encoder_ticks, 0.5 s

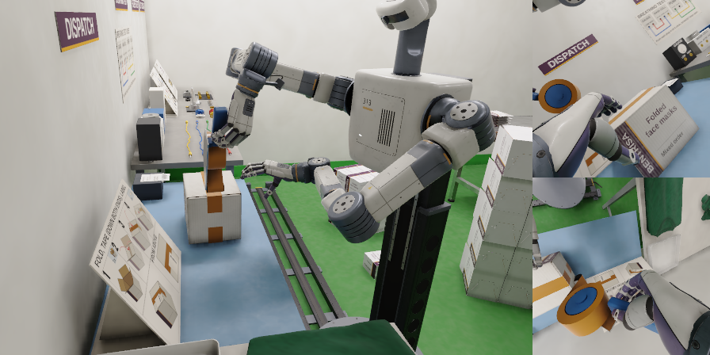R joints 105 35 -86 109 -98 96 148, 530 -161 405, 44 -65 -63, 7 72 -69, 17, tips 14 32 124, 20 65 126, 4 62 126, -13 58 121, -28 57 109. L joints 51 -9 -105 101 -27 -77 86, 354 -287 184, 52 -42 -74, -58 47 -67, 88, tips 15 5 124, 21 -98 126, 4 -98 125, -13 -99 122, -28 -98 105. Torso joints 740. Base. Camera 924 755 702, -47 -80 -38, -87 49 3
3246,2452,1064,3285,934,3136,3731,17,14,32,124,20,65,126,4,62,126,-13,58,121,-28,57,109,2628,1942,851,3199,1736,1172,3029,88,15,5,124,21,-98,126,4,-98,125,-13,-99,122,-28,-98,105,740,0,0,2048

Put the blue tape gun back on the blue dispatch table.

3248,2450,1063,3286,934,3140,3732,2,12,61,111,21,46,120,4,54,123,-12,55,120,-28,57,109,2629,1969,856,3222,1732,1168,3029,88,15,4,124,21,-98,126,4,-98,125,-12,-99,122,-27,-99,106,740,-2,-5,2039
